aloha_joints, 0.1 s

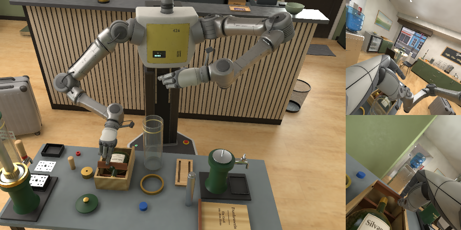R joints 16 53 -54 113 -28 -68 89, 601 -316 118, 49 -19 -85, 85 -15 51, 0, tips 17 39 134, 18 57 136, 7 48 68, -11 46 60. L joints 100 57 -106 110 28 32 130, 510 -61 486, -65 -63 -43, -64 76 -13, 14, tips 15 -29 134, 16 -72 136, 7 -47 80, -11 -43 71. Torso joints 736. Base. Camera 1459 -176 1046, -78 13 -62, 13 99 4
[1.752, 0.997, -1.859, 1.927, 0.484, 0.553, 2.261, 0.14, 0.015, -0.029, 0.134, 0.016, -0.072, 0.136, 0.007, -0.047, 0.080, -0.011, -0.043, 0.071, 0.274, 0.928, -0.941, 1.981, -0.494, -1.185, 1.556, 0.00, 0.017, 0.039, 0.134, 0.018, 0.057, 0.136, 0.007, 0.048, 0.068, -0.011, 0.046, 0.060, 0.736, 0.000, 0.000, 0.000]

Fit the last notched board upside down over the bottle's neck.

[1.752, 0.997, -1.859, 1.927, 0.484, 0.554, 2.261, 0.14, 0.015, -0.029, 0.134, 0.016, -0.072, 0.136, 0.007, -0.047, 0.080, -0.011, -0.043, 0.071, 0.274, 0.920, -0.943, 1.972, -0.500, -1.182, 1.558, 0.00, 0.022, 0.061, 0.126, 0.022, 0.036, 0.127, 0.007, 0.048, 0.068, -0.011, 0.046, 0.060, 0.736, 0.000, 0.000, 0.000]
